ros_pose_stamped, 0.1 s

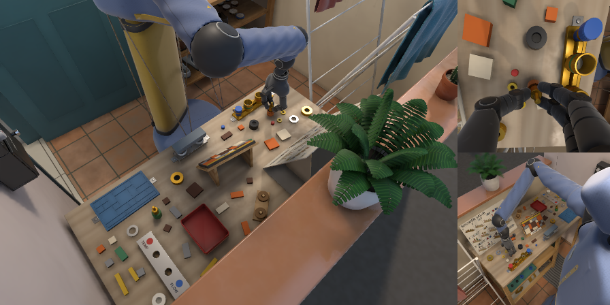R 594 -227 62, -4 2 -100, -87 49 5, 10, tips 0 -16 176, 15 16 178, -15 16 177. Base. Camera 722 -1112 1009, -19 51 -84, 93 36 1
pose: {position: {x: 0.5939, y: -0.2269, z: 0.0615}, orientation: {x: 0.507, y: -0.862, z: -0.021, w: 0.013}}
gripper: {position: 0.0095}
thumb: {thumb_x: 0.0000, thumb_y: -0.0160, thumb_z: 0.1759}
index: {index_x: 0.0152, index_y: 0.0165, index_z: 0.1778}
middle: {middle_x: -0.0152, middle_y: 0.0156, middle_z: 0.1774}
base: {forward: 0.0000, left: 0.0000, turn_left: 0.000}

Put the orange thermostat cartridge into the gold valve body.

pose: {position: {x: 0.5903, y: -0.2230, z: 0.0930}, orientation: {x: 0.510, y: -0.860, z: -0.021, w: 0.013}}
gripper: {position: 0.0000}
thumb: {thumb_x: 0.0000, thumb_y: -0.0055, thumb_z: 0.1711}
index: {index_x: 0.0152, index_y: 0.0082, index_z: 0.1745}
middle: {middle_x: -0.0152, middle_y: 0.0076, middle_z: 0.1744}
